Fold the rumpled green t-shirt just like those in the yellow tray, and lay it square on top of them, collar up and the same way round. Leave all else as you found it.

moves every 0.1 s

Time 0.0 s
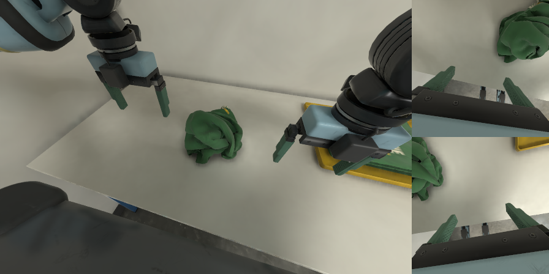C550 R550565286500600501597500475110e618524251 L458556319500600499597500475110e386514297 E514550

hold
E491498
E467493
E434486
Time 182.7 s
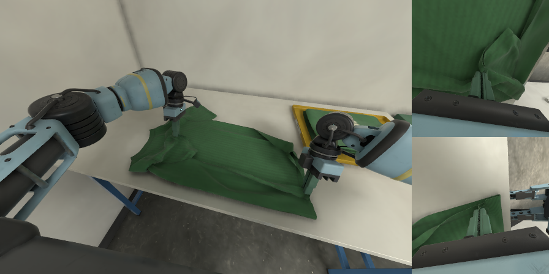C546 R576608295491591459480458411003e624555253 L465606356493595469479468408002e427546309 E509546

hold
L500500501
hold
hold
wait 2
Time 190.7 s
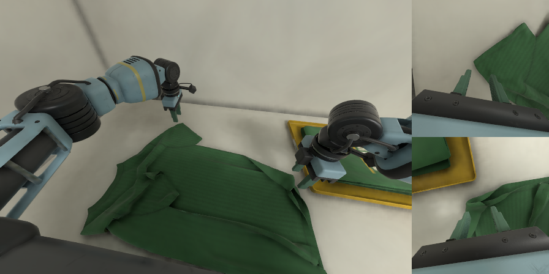C546 R567597301500600500484501401047e627547251 L464600379502600507484507401041e425542309 E509546

R500513502 L502511500498500501500
R500518503500500500496 L503516500498500500500
R499521504 L504518500498500500500
R499522504500500500496 L504518500497500501500
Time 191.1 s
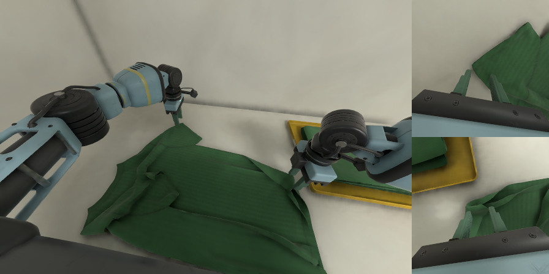C546 R567604302500600500484500401039e626551252 L465607379501600504485504401041e429545309 E509546

R500521504e498507502 L504518500497500501500
R500518504500500500497e499504502 L504516500498500500500
R500514503 L502513500499500500500
R500508501 L501506500
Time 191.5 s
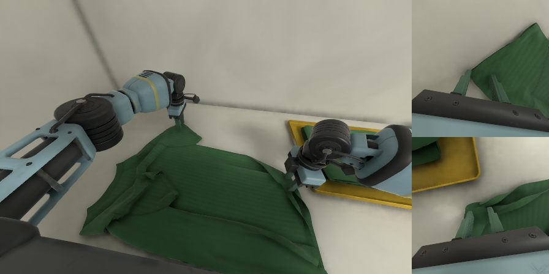C546 R567611304500600500484500401032e625552253 L467613379500600500484500401041e436549309 E509546

R500503500
L500501500
hold
hold
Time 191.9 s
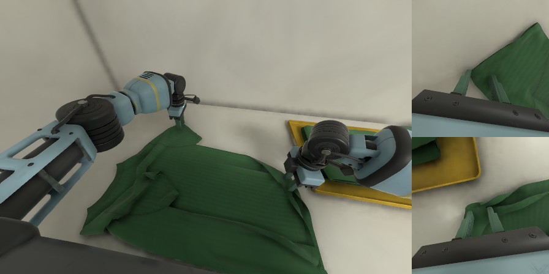C546 R567611304500600500484501401032e625553253 L467614379500600501484501401041e436549309 E509546

hold
R500503500500500500497 L500500500499500500497
hold
L501501501500500500500
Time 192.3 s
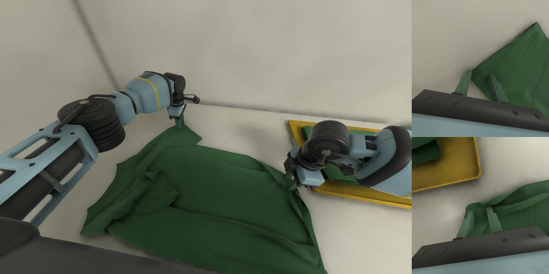C546 R567611304501600501484501401029e625553253 L467613379500600500485500401038e437549309 E509546

R500502499499500501497 L501500500500500500497
L500500500
R501503499499500500497 L500500501500500500497
hold
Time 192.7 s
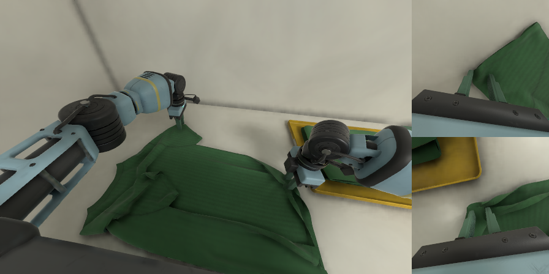C546 R567611304500600501484501401024e625553253 L467613379500600500484500401032e437549309 E509546

R500503499499500500497 L500500500500500500497
hold
R500502498500500500497 L500500500500500500497
hold
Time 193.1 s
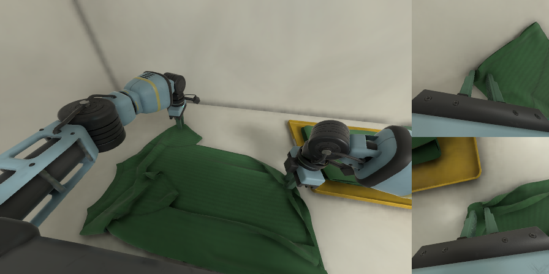C546 R567611304500600501484501401019e625553253 L467613379500600500484500401026e437549309 E509546

R500503499499500500497 L500500500500500500497
hold
R501503499499500500497 L500501500500500500497
hold
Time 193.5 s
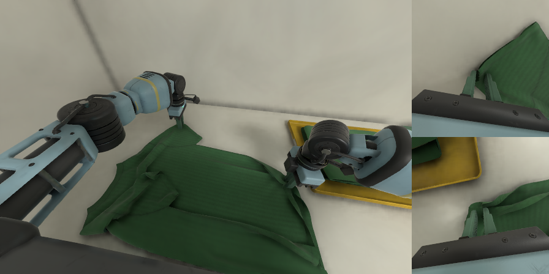C546 R567611304500600501484501401014e625553253 L467614379500600500484500401020e437549309 E509546

R500503498499500500497 L500500501500500500497
hold
R500503499500500500497 L501500500500500500497
hold
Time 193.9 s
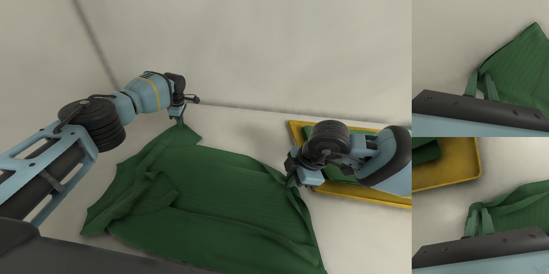C546 R567611304500600501484501401009e625553253 L467613379500600500484500401014e437549309 E509546

R500503498499500500497 L500501500500500500497
hold
R501503499 L500500500500500500497
L500500500
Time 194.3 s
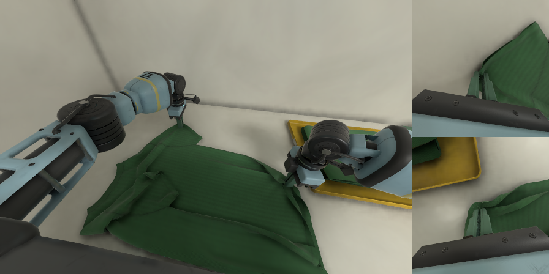C546 R567611304500600500485500401004e625553253 L467613379500600500484500401007e437549309 E509546

L500500501500500500497
hold
hold
hold
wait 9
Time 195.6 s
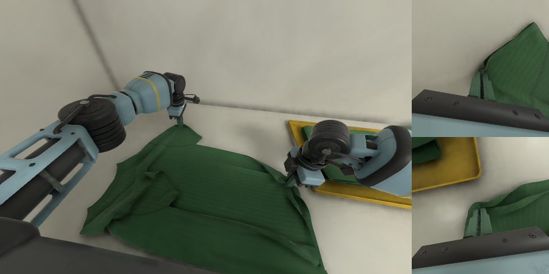C546 R567611304500600500485500401004e625553253 L467613379500600500484500401003e437549309 E509546

R501501499500500500497 L500496500501500500500
R501500499 L500491499
R501498499 L499487499502500500500
R501497499 L499486498502500500500
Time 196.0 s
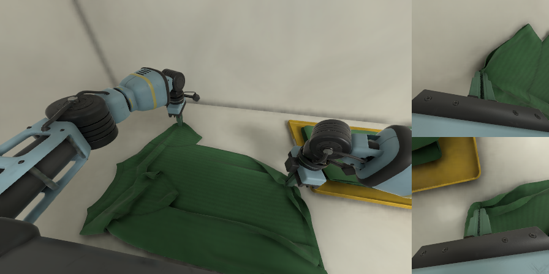C546 R567610304500600501485501401002e625552252 L467609379500600502484502401003e433547309 E509546

R501496500 L499486497502500500500e485488500
R501495500500500500505 L500485496502500500500
R501495500 L499483496502500499500
R501496500 L498483495
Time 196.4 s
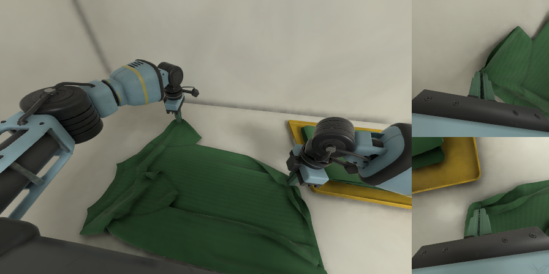C546 R568609304500600501485501401002e626552252 L466602377501600506484506401003e426543309 E509546

R500496500 L498482493501500500500
R500496500 L498481492501500500500
R501496500 L498480490
R501497500 L498480488501500499500
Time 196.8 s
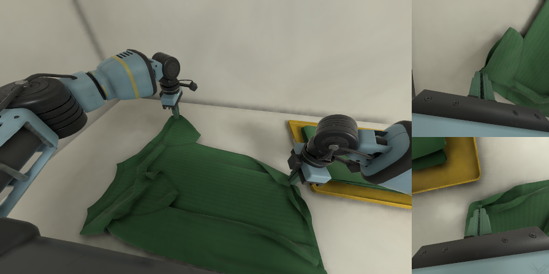C546 R568607304500600501485501401002e626551252 L465594373501600507484507401003e419538308 E509546

R501497500 L497479487
R501497499 L496479486501500500500
R501497499 L497480484501500500500e482487494
R501497500 L497480483501500500500e484485494
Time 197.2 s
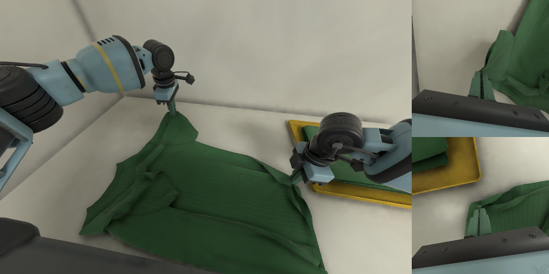C546 R568605303500600501485500401002e626550251 L464584366501600509484509402003e411533306 E509546

R501497500 L496482482501500500500
R500497500 L496482481501500499500
R501499498501500500500 L495486479499500498500
R501496499502500499500 L496483478498500497500
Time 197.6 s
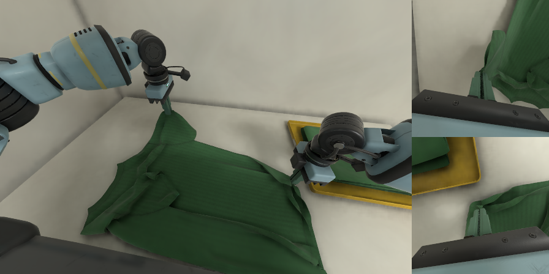C546 R569605303500600502485502401002e627550251 L462577358504599510485510402003e403530303 E509546

R501496499502500499500 L496484475498500497500
R501497499503500500500 L495484474498500497500
R502497499503500500500 L494486473498500496500
R502498498502500500500 L494488472498501496500e480494488
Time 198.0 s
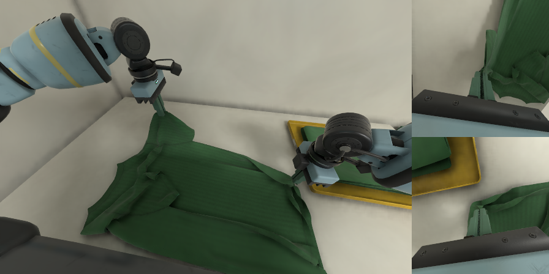C546 R569603303501600506485506401002e628549249 L459571346509599508485509402003e394528298 E509546

R501498498502500499500 L494490471498501497500
R501498498502500499500 L494493471498500497500
R501499498503500500500 L494497471497500497500
R501500498503500500500 L495500471497500497500
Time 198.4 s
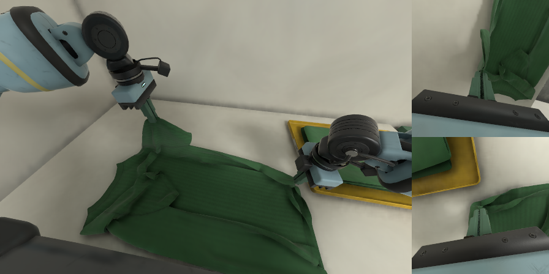C546 R570602302501600510485510402002e629549248 L457568333513599505485507401003e385527293 E509546

R501500498502500499500 L495503471497500497500
R501501498502500499500 L494505470496501496500
R501501498503500500500 L493507471496501496500
R500501497503500500500 L494509471496500497500e483503485
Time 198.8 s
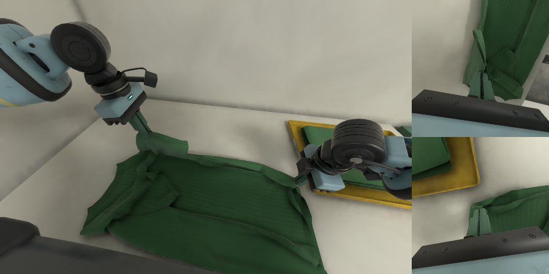C546 R570603301502599514485514402002e630549246 L454570320519598500485503401003e377530287 E509546

R501501497502500500500 L495509471496500497500
R501501498502500500500 L495510472496500497500
R500501498502500499500 L495510475497500497500
R500502498502500499500 L495511476497501497500
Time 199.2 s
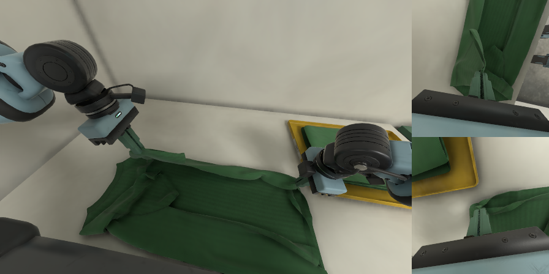C546 R570603300503599517485517403002e631549244 L452574307523597495485499401003e370532280 E509546

R501502498502500500500 L495512477497501497500
R501502498 L495514479497500497500
R500502498501500500500 L496516480497500497500
R500502499 L496517481497501498500
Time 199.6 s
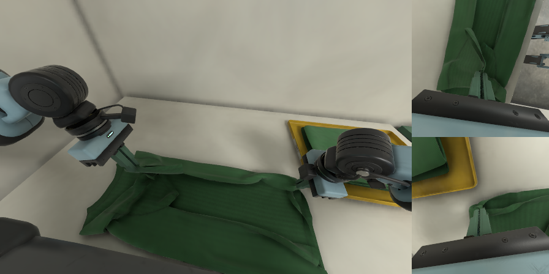C546 R571604299503598519485519403002e631550243 L450581298527596491484495401003e365536274 E509546

R500502499501500500500 L496518483497501498500
R501503499501500500500 L496518484497500498500
R500503499501500500500 L497518485498500498500
R500502499501500500500 L497517487498500498500
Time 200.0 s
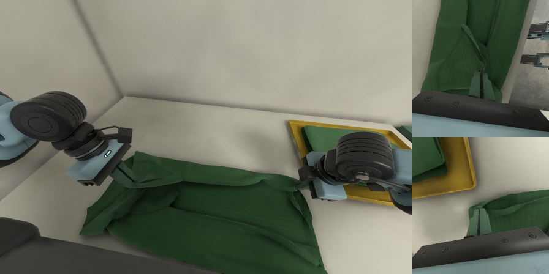C546 R571605299503598520485520403002e632550242 L448589291530595488483493402003e361540269 E509546

R500502499 L497516488498500498500
R500502499 L498516490498500499500
R500503500 L498515491
R500503500 L499514492
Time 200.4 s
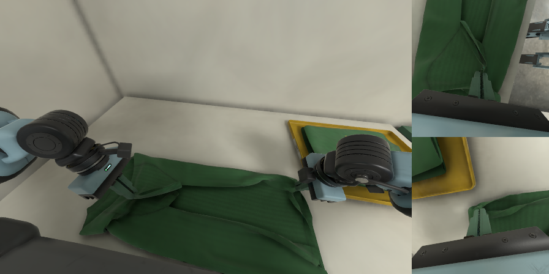C546 R571606298503598520485520403002e632551241 L447596287531594486483490402003e359542265 E509546

R500502500 L499514493499500500500
R500502500 L499513495e498501497
R500502500 L499512495499500499500e499500497
L499510496
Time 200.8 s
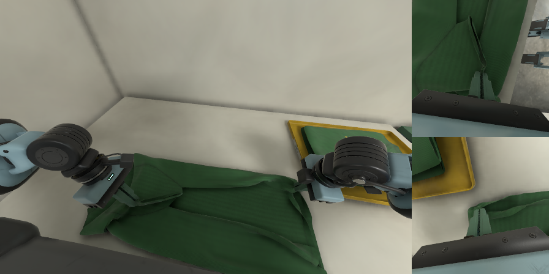C546 R571607298503598520485520403002e632551241 L447601284532593484483489402003e358543264 E509546

L499505497
R500500500
L500500500
hold
hold
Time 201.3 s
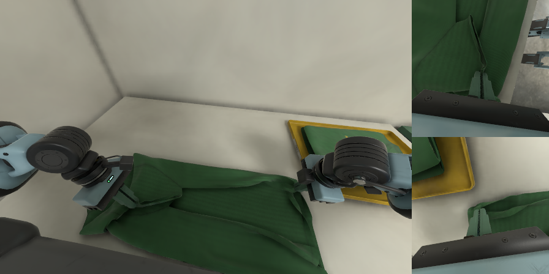C546 R571607298503598520485520403002e632551241 L447602284532593484483489402003e358544263 E509546

hold
R500503500 L500505500
R500505499 L500509499
R500504499 L500507499
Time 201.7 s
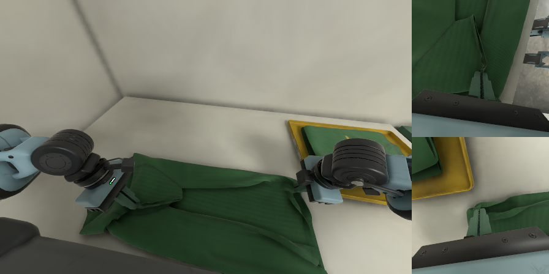C546 R571608298503598520485521403002e632552241 L447604284532593484483489402003e358544264 E509546

hold
hold
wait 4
R500500500500500499534 L500500500500501500533
hold
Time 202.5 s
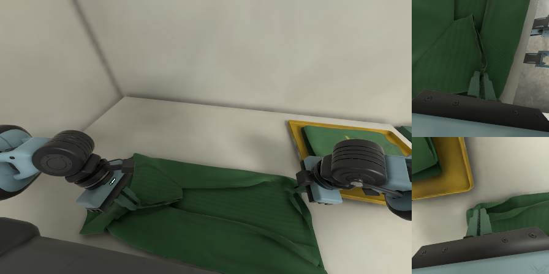C546 R571609298504598520485521403010e632552242 L447605284532593484482489402013e358545264 E509546

hold
hold
hold
hold
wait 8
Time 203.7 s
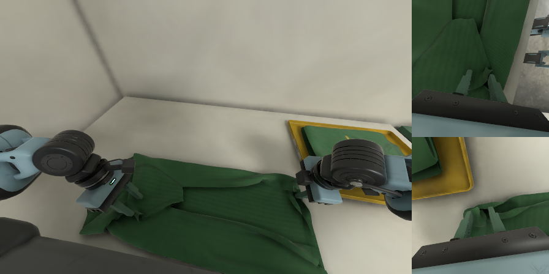C546 R571608298504598520485521403036e632552242 L447605283532593484482489402036e358545264 E509546

R500492500 L499493500
R500484499499500501500 L498486500
R500479498 L498481500
R500477498498500500500e500487502 L497479500500499500500
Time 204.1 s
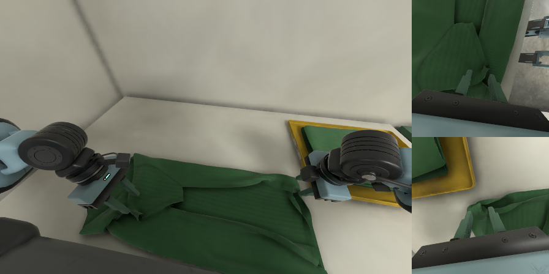C546 R571601297503598519485519403036e632550241 L446598284532593484483489402036e358543263 E509546

R500477499498499500500 L496479500500498501500
R499477498498497501500 L494481502499496501500
R499478498498495501500 L492482504499493502500
R500477498499494501500 L491482506499490503500
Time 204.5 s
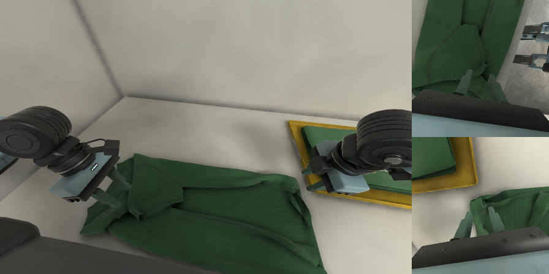C546 R570591297501599517490517402036e632545242 L443590285531594486491488401036e356541260 E509546

R500477498499492501500 L489482509499489503500
R501477497499491501500 L486482513499488503500
R501477497499492501500 L483483517499487504500
R501477497499492501500 L482483520499488504500
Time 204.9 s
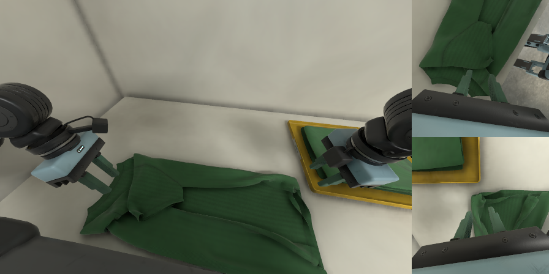C546 R571581295497599515503515401036e633542241 L436582291528595491511487401036e355540258 E509546

R501479497499491501500 L480484524499488504500
R502480497499491501500 L478485527499487504500
R503482497498492501500 L476487530499487504500
R503484497499492501500 L475488532499488503500
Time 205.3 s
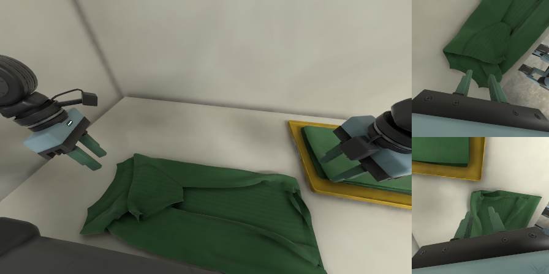C546 R572572294494599513516514402036e633539240 L426575304524597494530486406036e356538258 E509546

R503487497499492501500e502493496 L475490533499489503500
R503488497499492501500 L474492534499489504500e504495508
R503490497499493501500e502497496 L474494534499489504500
R503493497499493501500 L475495534500490503500e506495509
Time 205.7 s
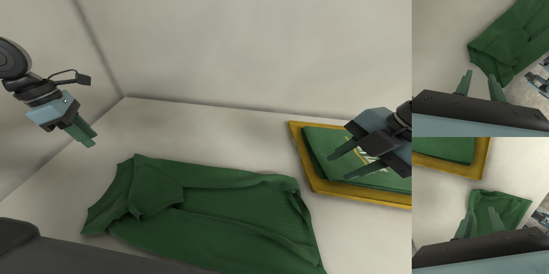C546 R573568292491599511527513405036e634536238 L415572319521598495546486413036e357537262 E509546

R503497497499494501500 L476498531500491503500
R503496497500495501500 L478497529500492503500
R503499497499496500500 L480500526500494502500
R503499498499496500500 L484500521500495502500
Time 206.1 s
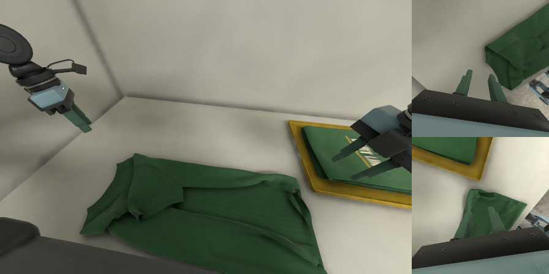C546 R574566291490599509534512407036e634536236 L405571331518598497556487418036e360536267 E509546

L491500512
hold
L500500500
hold
hold
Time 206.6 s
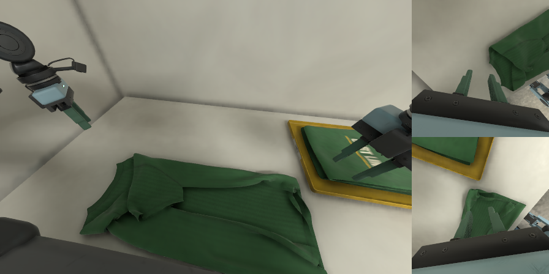C546 R575566291489599509535512407036e634536236 L404571333517599497558488419036e361536268 E509546

B498497500
B494491500
B490484500
B487479500
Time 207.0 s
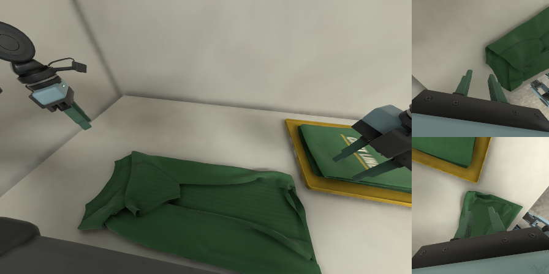C546 R575566291489599509535512407036e634536237 L404571333517598497557488419036e360536269 E509546

B484474501
B482470501
B481468501
B480467500
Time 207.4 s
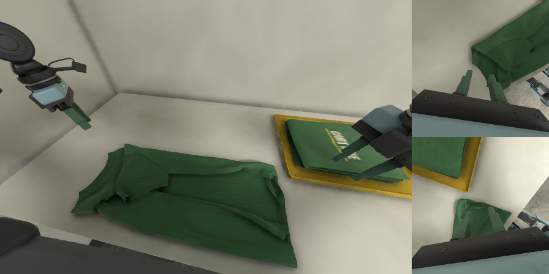C546 R575566291489599509535512407036e633536237 L404571333517599497558488419036e359536269 E509546

B480466500
B480467500
B481469501
B483473501
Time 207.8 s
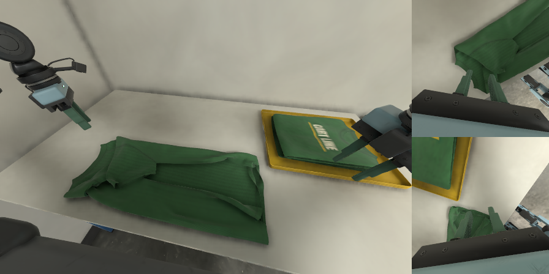C546 R575566291489599509535512407036e633536237 L404571333517599498558488419036e359536269 E509546

B486477500
B490483500
B493488500
hold
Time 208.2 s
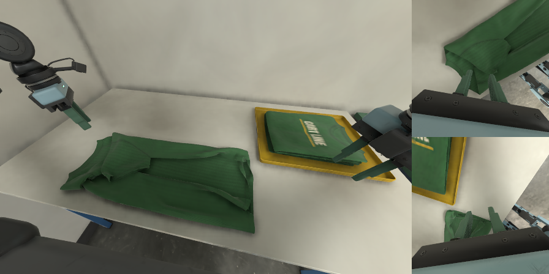C546 R575566291489599509535512407036e634536236 L404571333517599498558488419036e360536268 E509546

hold
hold
hold
hold
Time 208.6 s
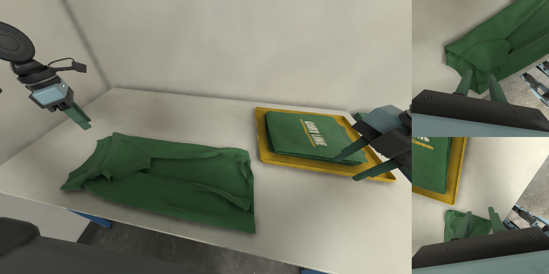C546 R575566291489599509535512407036e635536236 L404571333517599497558488419036e361536268 E509546

R499500499500498500510 L512499501500499500510
R497500499500496499500 L522500503500497501500
R496501499500495499500 L529501504500496501500
R495501498500495499500 L533501505500496501500
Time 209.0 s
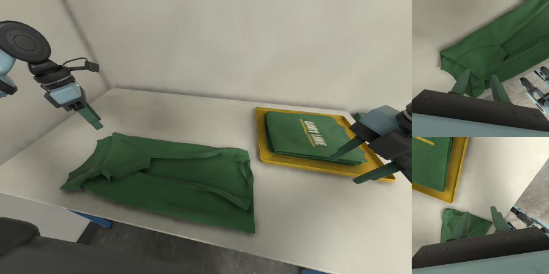C546 R573566290490599508541512409046e634536237 L414571334516599498561489422046e363535272 E509546

R494501497499494499500 L538500505500495501500
R493502497499493499500 L541500505500494501500
R492503498500493499500 L543501505499494501500e521492523
R492503497500492499500 L545502505499494501500
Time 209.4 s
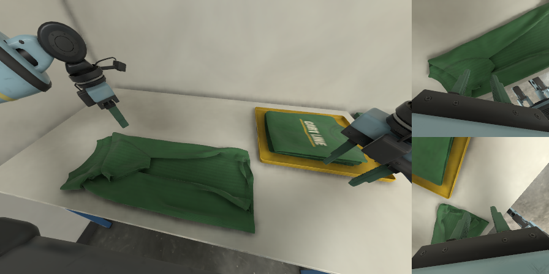C546 R570567289491599507550510414046e633536239 L433572336514599499568489428046e371533282 E509546

R491503496500491499500 L547502505500493502500
R489504496499491499500 L549503504500493502500
R487506496499491499500 L550503504500493501500
R487507496500491499500 L550503504500492501500e534494523
